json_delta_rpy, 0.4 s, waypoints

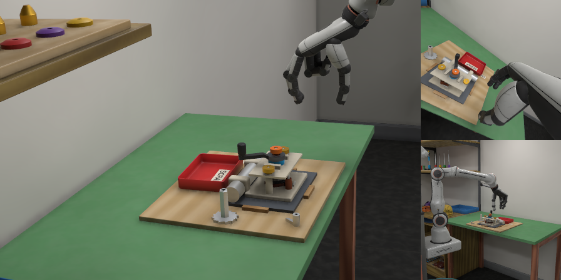R 543 -155 207, -1 0 -100, 99 14 -1, 81, tips 22 15 177, 34 116 178, 9 119 178, -14 57 94, -30 55 85. Base. Camera -66 1254 659, 52 -78 -34, -84 -53 -6

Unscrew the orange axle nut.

{"arm": {"position": {"x": 14.7, "y": 16.8, "z": -0.3}, "rotation": {"roll": 0.4, "pitch": -0.3, "yaw": 1.3}, "grip": 0.35, "thumb": {"thumb_x": 0.0, "thumb_y": 15.4, "thumb_z": 0.0}, "index": {"index_x": 0.0, "index_y": -20.0, "index_z": 0.0}, "middle": {"middle_x": 0.0, "middle_y": -19.9, "middle_z": 0.0}, "little": {"little_x": -0.2, "little_y": -0.8, "little_z": 0.7}}}
